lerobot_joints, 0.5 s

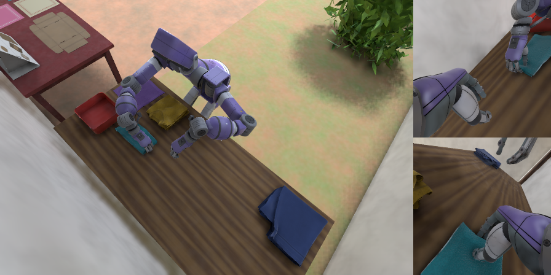R joints 113 8 -66 67 90 -74 -37, 577 107 19, 0 0 -100, 0 100 0, 27, tips 15 23 125, 21 64 126, 4 66 125, -13 67 122. L joints 132 79 -69 111 92 -78 14, 507 317 162, 0 0 -100, -94 34 0, 31, tips 15 -24 124, 21 -70 126, 4 -70 125, -12 -70 121. Torso joints 249. Base. Camera 774 669 1196, -37 -26 -89, -67 74 6
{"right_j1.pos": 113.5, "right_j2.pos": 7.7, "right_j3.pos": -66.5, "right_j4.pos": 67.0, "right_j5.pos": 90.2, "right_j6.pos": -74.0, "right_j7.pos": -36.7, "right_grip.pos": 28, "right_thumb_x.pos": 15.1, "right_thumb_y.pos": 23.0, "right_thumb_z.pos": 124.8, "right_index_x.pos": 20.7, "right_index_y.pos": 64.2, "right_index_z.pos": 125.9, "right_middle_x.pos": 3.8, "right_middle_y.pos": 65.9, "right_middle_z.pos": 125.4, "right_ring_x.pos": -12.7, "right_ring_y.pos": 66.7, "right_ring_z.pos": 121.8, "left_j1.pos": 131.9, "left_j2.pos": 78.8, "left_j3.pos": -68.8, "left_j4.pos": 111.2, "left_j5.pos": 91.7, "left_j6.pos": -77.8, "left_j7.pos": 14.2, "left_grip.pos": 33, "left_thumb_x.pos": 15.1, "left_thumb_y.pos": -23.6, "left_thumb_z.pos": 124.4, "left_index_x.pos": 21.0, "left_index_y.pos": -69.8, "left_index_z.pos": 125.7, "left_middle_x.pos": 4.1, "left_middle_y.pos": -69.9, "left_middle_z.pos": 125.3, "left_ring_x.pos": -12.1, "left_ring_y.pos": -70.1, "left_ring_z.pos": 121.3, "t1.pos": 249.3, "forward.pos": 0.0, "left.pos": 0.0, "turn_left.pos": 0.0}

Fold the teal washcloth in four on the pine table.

{"right_j1.pos": 112.9, "right_j2.pos": 8.1, "right_j3.pos": -66.3, "right_j4.pos": 67.1, "right_j5.pos": 90.3, "right_j6.pos": -73.8, "right_j7.pos": -37.2, "right_grip.pos": 1, "right_thumb_x.pos": 15.3, "right_thumb_y.pos": 27.6, "right_thumb_z.pos": 124.1, "right_index_x.pos": 20.7, "right_index_y.pos": 50.5, "right_index_z.pos": 125.2, "right_middle_x.pos": 3.8, "right_middle_y.pos": 56.5, "right_middle_z.pos": 125.5, "right_ring_x.pos": -12.7, "right_ring_y.pos": 56.2, "right_ring_z.pos": 121.8, "left_j1.pos": 131.9, "left_j2.pos": 78.7, "left_j3.pos": -68.8, "left_j4.pos": 111.1, "left_j5.pos": 91.7, "left_j6.pos": -77.8, "left_j7.pos": 14.2, "left_grip.pos": 32, "left_thumb_x.pos": 15.1, "left_thumb_y.pos": -23.7, "left_thumb_z.pos": 124.4, "left_index_x.pos": 20.9, "left_index_y.pos": -69.7, "left_index_z.pos": 125.7, "left_middle_x.pos": 4.0, "left_middle_y.pos": -69.7, "left_middle_z.pos": 125.9, "left_ring_x.pos": -12.4, "left_ring_y.pos": -69.6, "left_ring_z.pos": 122.0, "t1.pos": 249.2, "forward.pos": -0.1, "left.pos": 0.0, "turn_left.pos": 0.0}
